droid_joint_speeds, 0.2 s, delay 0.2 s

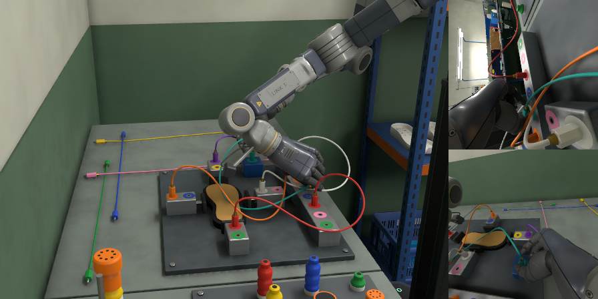R joints 36 16 -81 81 12 -32 64, 474 73 82, 2 68 -74, 100 -7 -4, 11, tips 15 29 124, 15 66 125, 7 44 74, -9 40 66, -21 39 59. L joints -22 52 88 44 -89 -111 88, 354 249 62, -52 -47 -72, 65 -76 2, 12, tips 15 -28 124, 15 -66 125, 6 -44 74, -10 -40 66, -21 -39 60. Torso joints 731. Base. Camera 590 1328 593, -3 -93 -38, -100 4 0

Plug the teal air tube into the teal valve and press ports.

[0.00, 0.00, 0.00, 0.00, 0.00, 0.00, 0.00, 0.89, 0.000, 0.000, 0.000, 0.000, 0.000, 0.000, 0.000, 0.000, 0.000, 0.000, 0.000, 0.000, 0.000, 0.000, 0.000, 0.00, 0.00, 0.00, 0.00, 0.00, 0.00, 0.00, 0.92, -0.004, -0.015, 0.005, 0.000, 0.014, 0.005, 0.000, 0.000, 0.000, 0.000, 0.000, 0.000, 0.000, 0.000, 0.000, 0.000, 0.000, 0.000, 0.00]
